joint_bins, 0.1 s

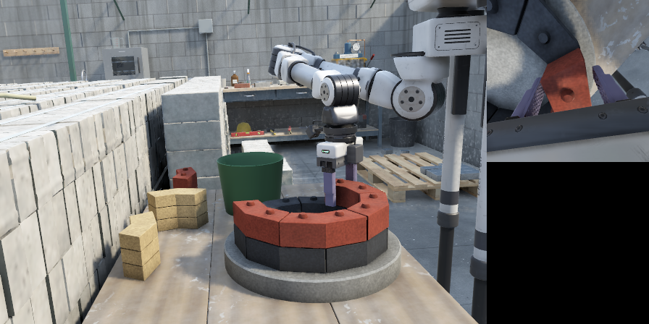R joints 26 105 -87 144 -78 79 150, 430 211 101, -1 0 -100, -54 -84 0, 72. Torso joints 606. Base. Camera 455 1151 389, 19 -96 -22, -98 -18 -5

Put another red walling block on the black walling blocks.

129 129 133 127 133 130 127 167 128 128 128 128
